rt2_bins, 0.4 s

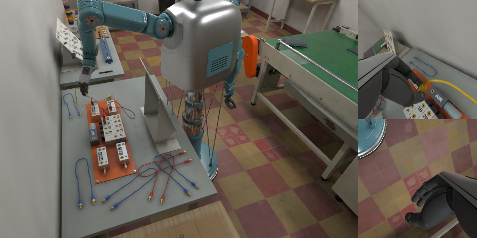R -21 -415 603, -68 -22 -70, 73 -11 -67, 25, tips 15 27 124, 21 67 125, 4 67 126. L 176 604 1072, 7 16 -98, 83 -56 -3, 2, tips 11 -34 124, 17 -57 125, 7 -45 63. Base. Camera -898 860 1795, 58 -47 -67, -62 -78 2

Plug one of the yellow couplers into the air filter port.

0 128 128 128 128 128 128 188 128 128 128 128 128 128 128 128 128 102 142 88 161 103 162 255 128 132 130 127 125 129 128 128 128 128 128 128
